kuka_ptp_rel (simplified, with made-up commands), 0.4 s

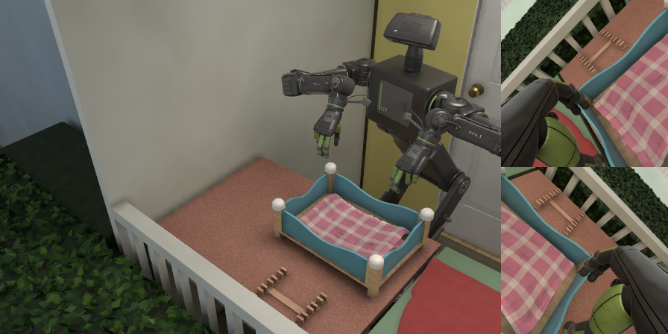R joints 92 18 -70 110 65 -97 68, 438 26 304, -4 -1 -100, 95 31 -4, 64, tips 15 7 124, 24 86 125, 7 86 125, -10 40 66, -21 39 60. L joints 91 82 -65 130 81 -87 49, 388 321 305, -4 -1 -100, -100 -4 4, 64, tips 15 -7 124, 23 -86 125, 6 -86 125, -10 -40 66, -22 -39 59. Torso joints 413. Base. Camera 1439 1123 1281, -42 -70 -58, -83 56 -6

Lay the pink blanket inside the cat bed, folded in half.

R: PTP_REL {A1 0.26, A2 -0.05, A3 0.13, A4 0.03, A5 -0.01, A6 -0.16, A7 -0.03}
R: GRIP(63.9)
L: PTP_REL {A1 0.53, A2 0.20, A3 0.66, A4 0.28, A5 0.65, A6 -0.60, A7 0.06}
L: GRIP(64.4)
